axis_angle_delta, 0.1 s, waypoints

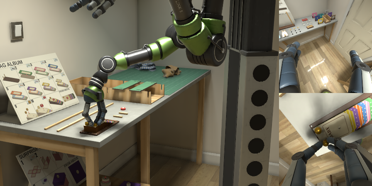R 485 -101 53, -1 0 -100, -79 -61 1, 11, tips 0 -16 145, 12 12 147, -12 13 147. L 490 419 523, 76 31 -57, 38 -92 1, 126, tips 0 75 145, 12 -74 147, -12 -74 147. Base. Camera 447 1435 547, -9 -97 -24, -100 10 0

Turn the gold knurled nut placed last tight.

right position: 0.0 0.1 0.6; rotation: 0.02 -0.02 1.00 20.5; gripper: 1.4; thumb: 0.0 -0.1 0.0; index: 0.0 0.2 0.0; middle: 0.0 0.2 0.0
left position: 0.0 0.0 0.0; rotation: -0.63 0.69 0.34 0.6
base: 0.0 0.0 0.0
